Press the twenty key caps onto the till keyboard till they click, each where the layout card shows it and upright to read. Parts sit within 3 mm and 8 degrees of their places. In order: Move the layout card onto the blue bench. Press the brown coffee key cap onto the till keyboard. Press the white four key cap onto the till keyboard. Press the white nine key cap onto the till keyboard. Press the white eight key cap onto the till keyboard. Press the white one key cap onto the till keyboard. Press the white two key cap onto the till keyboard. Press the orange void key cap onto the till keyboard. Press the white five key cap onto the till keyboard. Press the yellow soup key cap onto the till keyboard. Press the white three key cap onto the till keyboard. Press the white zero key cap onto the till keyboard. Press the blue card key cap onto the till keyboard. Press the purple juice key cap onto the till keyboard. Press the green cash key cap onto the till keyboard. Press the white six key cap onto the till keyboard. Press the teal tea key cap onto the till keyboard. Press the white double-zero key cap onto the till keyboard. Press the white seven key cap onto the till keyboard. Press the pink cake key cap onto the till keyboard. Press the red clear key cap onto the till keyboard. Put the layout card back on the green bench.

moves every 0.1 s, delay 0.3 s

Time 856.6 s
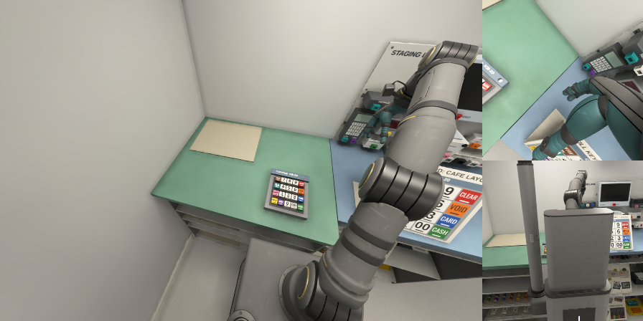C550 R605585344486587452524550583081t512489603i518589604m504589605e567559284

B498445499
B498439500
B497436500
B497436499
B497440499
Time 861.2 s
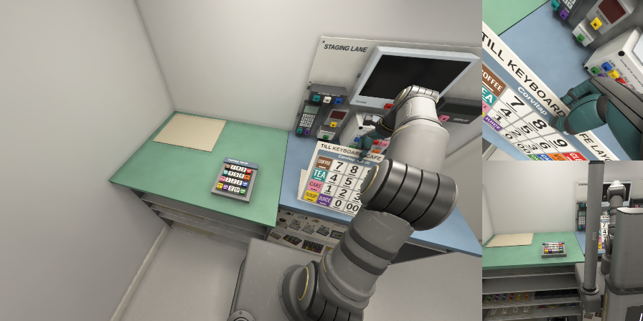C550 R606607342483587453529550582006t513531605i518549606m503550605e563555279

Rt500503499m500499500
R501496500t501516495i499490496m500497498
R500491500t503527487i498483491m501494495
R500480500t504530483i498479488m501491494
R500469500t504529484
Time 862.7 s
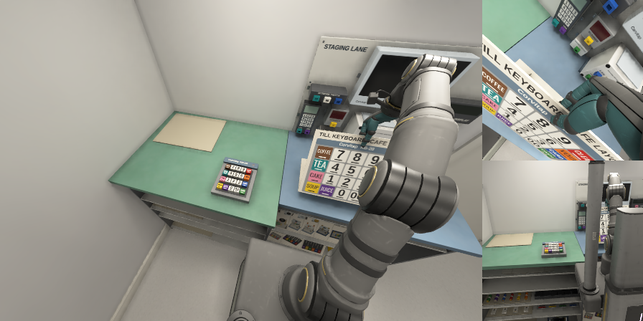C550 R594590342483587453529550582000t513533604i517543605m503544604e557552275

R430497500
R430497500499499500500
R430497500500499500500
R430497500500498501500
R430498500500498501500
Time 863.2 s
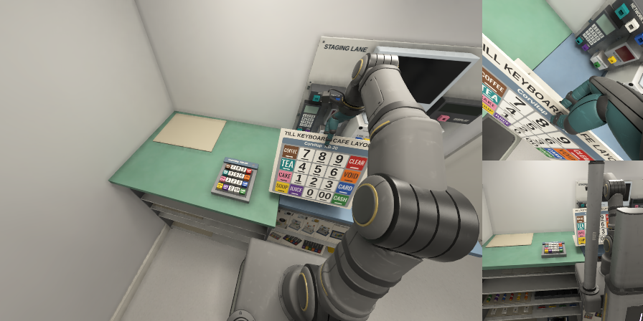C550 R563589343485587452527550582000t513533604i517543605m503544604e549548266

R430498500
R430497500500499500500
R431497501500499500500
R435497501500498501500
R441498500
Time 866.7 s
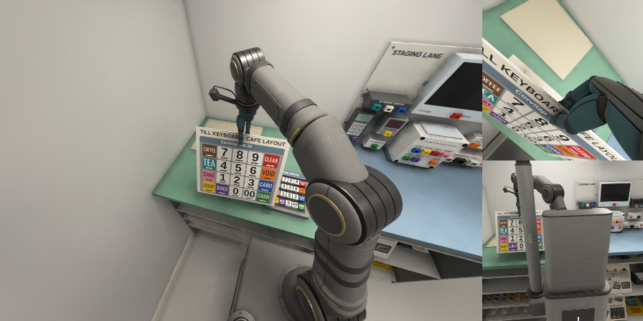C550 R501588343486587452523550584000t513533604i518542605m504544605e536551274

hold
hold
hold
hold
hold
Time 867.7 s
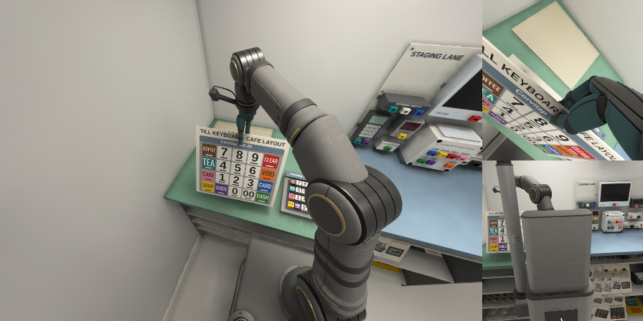C550 R501588343486587452523550584000t513533604i518542605m504544605e537551273

R503514499
R503524499
R503531500
R502532500
R501527500
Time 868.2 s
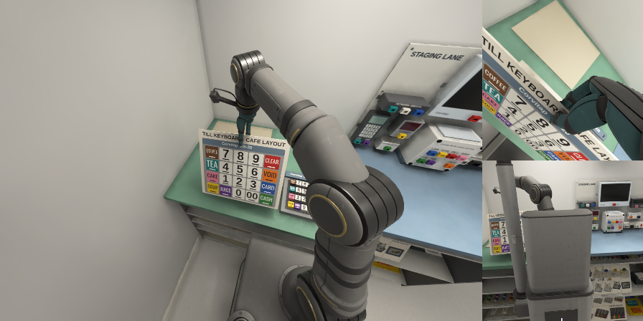C550 R501591343486587452523550583000t514533604i517543605m503543604e538550272

R501516500
hold
hold
hold
hold
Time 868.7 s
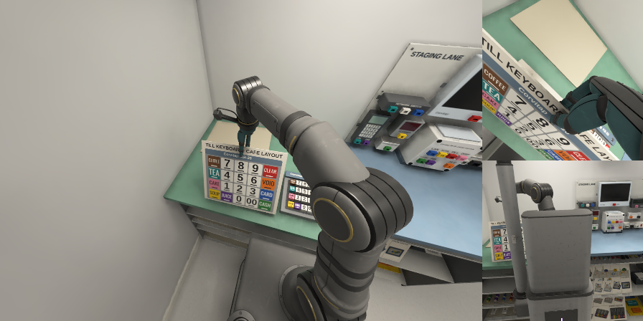C550 R502603343486587452523550583000t514533604i517543605m503543604e538550271

hold
hold
R500499500
hold
hold
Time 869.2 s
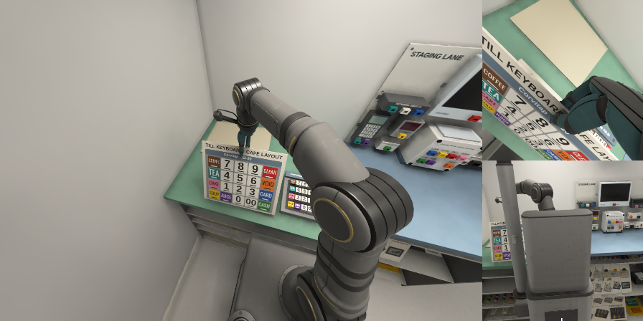C550 R502603343486587452523550584000t514533604i517543605m503543604e538550271

hold
hold
R502501501t504530483i498479488
R502502503
R503504504
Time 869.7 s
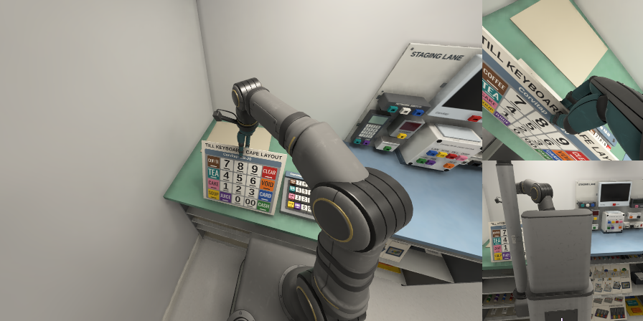C550 R501603343486587452523550584000t514533604i517543605m503543604e538550271

R502504504
R502505504
R502504505
R503503506
R503502506
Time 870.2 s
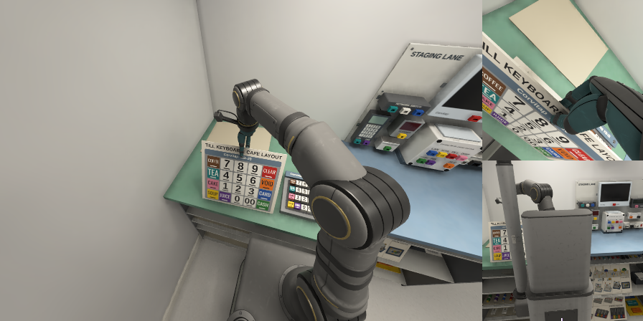C550 R502604344486587452523550583000t513533604i518542605m503544604e538550272

R503502506
R503503506
R503503506
R503504505
R502504503
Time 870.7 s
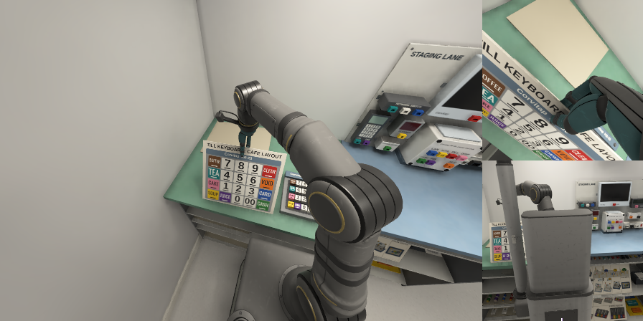C550 R503606346486587452523550583000t513533604i518542605m503544604e538551275

R501505501
R501507500
R501499500
hold
hold
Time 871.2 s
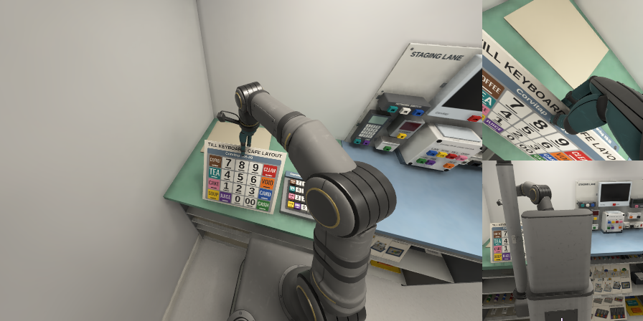C550 R503607348486587452523550584000t513533604i518542605m503544604e538552276

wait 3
R501500500t504523489i498484492m501495497
Rt501508497i499494498m500498499
Rt500499500i500501500m500501500
Rt500499500
Rt500499500i500502500m500502500
Rt500498500i500502500m500502500
Rt500495500i500508500m500506500
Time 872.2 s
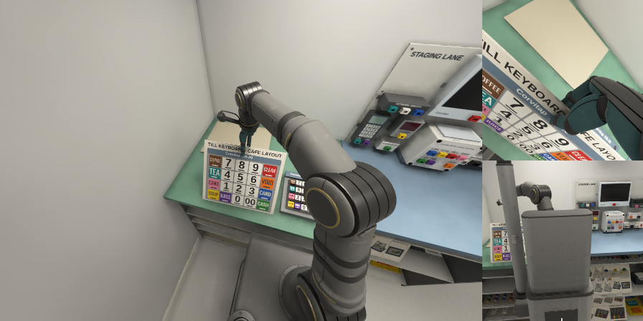C550 R503607348486587452523550583000t513531604i518544606m503545605e538552276

Rt500488500i500513500m500511501
Rt500485500i500517500m500516501
Rt500483500i500517500m500517500
Rt500489500
hold
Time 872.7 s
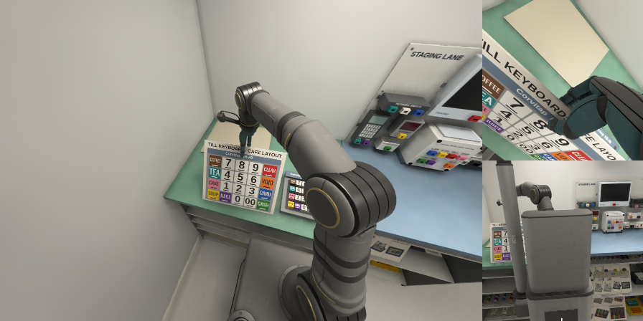C550 R503607348486587452523550583023t513521604i518557606m503557605e538552276

hold
hold
R501498500
R502493503
R503486507
R504478513
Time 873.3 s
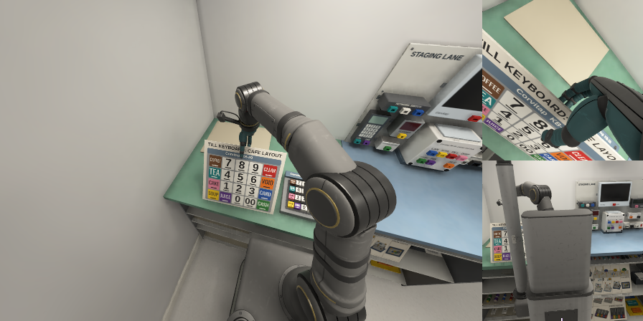C550 R503607348486587452523550583046t513510604i518568605m503568605e538552276

R507473515
R516471510
R525471502
R527471491502499499500
R524471482504499499500
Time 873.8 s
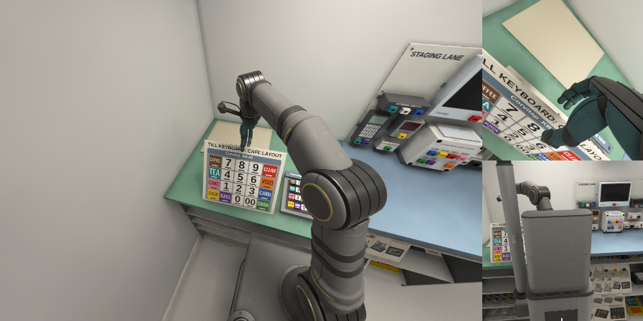C550 R505599352486587452523550583046t513510604i518568605m503568605e537554280

R524478471506499498500
R528486463508500497500
R531494458510500497500
R531497457510500497500
R526499464509500497500
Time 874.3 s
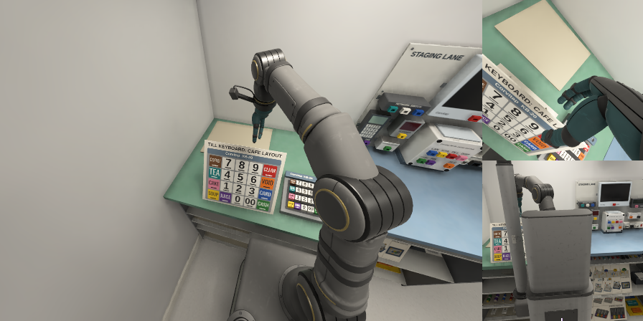C551 R515588346488589457523545586046t513510604i518568605m503568605e542548266

R520499473506500498500
R512500485503500499500
hold
hold
hold
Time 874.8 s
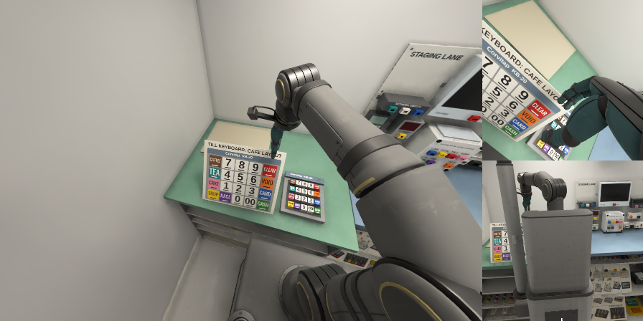C550 R527587330491595470525532592046t513510604i518568605m503568605e547545244

hold
hold
hold
hold
hold
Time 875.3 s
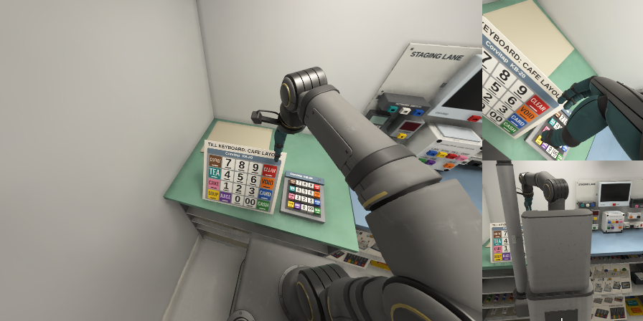C550 R527587329492595470525531592046t513510604i518568605m503568605e547545243

hold
hold
hold
hold
hold
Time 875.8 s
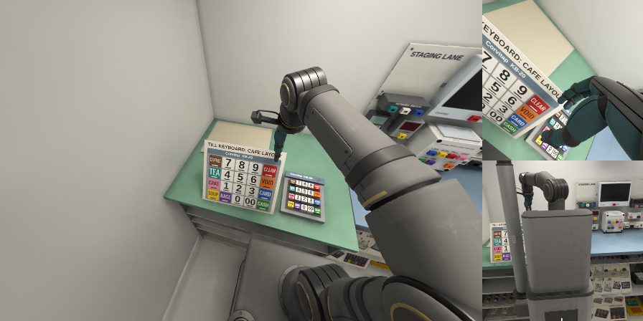C550 R527587329492595470525531592046t513510604i518568605m503568605e547545243

done
